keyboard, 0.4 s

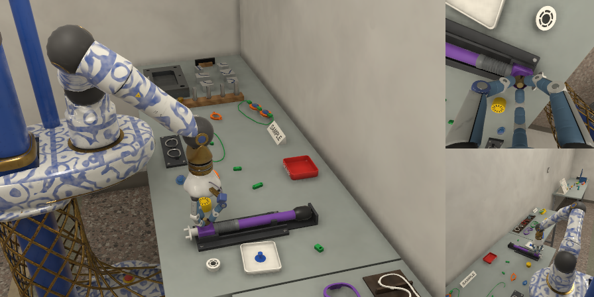R -82 750 936, 0 100 1, -100 0 -7, 19, tips 0 -17 146, 15 8 146, -15 9 147. Base. Camera 819, -2 50 86, 100 5 0

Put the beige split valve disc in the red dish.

> r1 x8 thumb 0 5 0 index -5 -2 0 middle 4 -3 0
